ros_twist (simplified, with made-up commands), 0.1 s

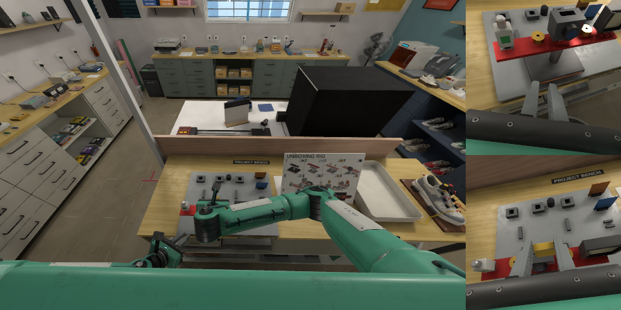R 440 77 255, 74 -1 -67, -1 -100 0, 31. L 314 201 167, 70 -33 -64, -44 -90 -1, 14. Base. Head 1 47. Camera 134 5 849, 68 1 -73, 2 -100 0

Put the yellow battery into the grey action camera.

right_twist: {linear: {x: -0.026, y: 0.038, z: -0.053}, angular: {x: 0.00, y: 0.00, z: 0.00}}
right_gripper: {position: 0.000}
left_twist: {linear: {x: 0.000, y: 0.000, z: 0.000}, angular: {x: 0.00, y: 0.00, z: 0.00}}
left_gripper: {position: 0.014}
cmd_vel: {linear: {x: 0.000, y: 0.000}, angular: {z: 0.00}}
head: {pan: 0.00, tilt: 0.00}
